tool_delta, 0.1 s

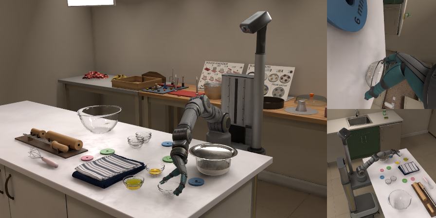R 12 586 1210, -62 68 -38, 53 0 -85, 81, tips 13 -12 103, 18 88 103, 3 89 104. Base. Camera 614, 0 24 97, 100 2 0

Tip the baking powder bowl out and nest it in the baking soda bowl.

R500500500500500500491t502511503i500491502m500491501 B500500500
